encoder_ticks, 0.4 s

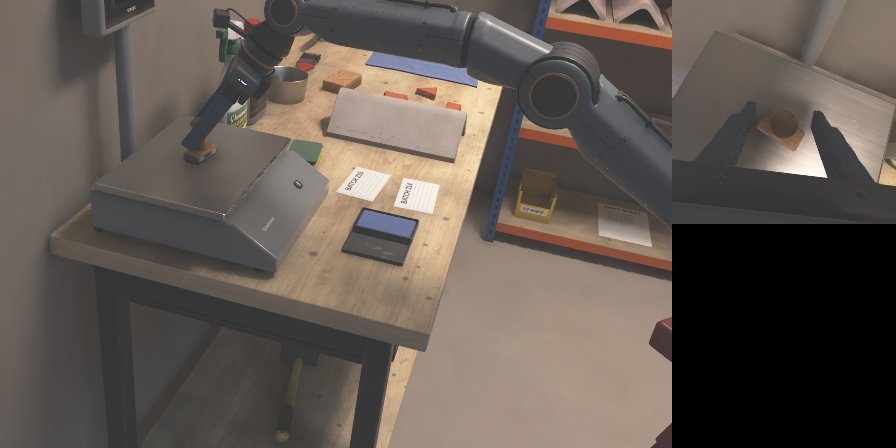R joints -39 51 41 14 56 155, 745 624 1053, 28 49 -82, 87 -50 0, 70. Torso joints 541. Camera -386 1028 1606, 73 -46 -51, -48 -87 10
1601,2629,2517,2207,2682,3808,70,541

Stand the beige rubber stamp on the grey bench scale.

1602,2620,2526,2207,2682,3806,76,541
